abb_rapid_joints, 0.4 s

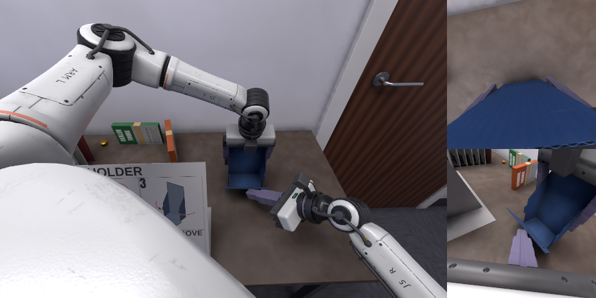R joints 47 9 -71 80 -103 43 -40, 436 198 829, 2 81 -58, 100 -2 0, 0. L joints 94 44 -116 94 -103 67 94, 526 287 837, 18 14 -97, 64 -77 0, 114. Torso joints 372. Base. Head 40 45. Camera 132 52 1343, 54 45 -71, 64 -77 0
T_ROB_R: MoveAbsJ [46.8,9.2,-70.8,79.6,-102.6,43.4,-39.6], vmax, fine, tool0;
T_ROB_R: g_MoveTo 0.0;
T_ROB_L: MoveAbsJ [94.5,44.4,-116.1,94.4,-102.6,67.0,94.2], vmax, fine, tool0;
T_ROB_L: g_MoveTo 114.0;
Set_torso [371.9];
Set_base [0.0,0.0,0.0];
Set_head [39.9,45.0];

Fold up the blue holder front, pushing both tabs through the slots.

T_ROB_R: MoveAbsJ [54.2,0.6,-68.4,63.1,-90.6,54.5,-56.2], vmax, fine, tool0;
T_ROB_L: MoveAbsJ [94.5,44.3,-116.1,94.4,-102.5,67.1,94.1], vmax, fine, tool0;
T_ROB_L: g_MoveTo 112.8;
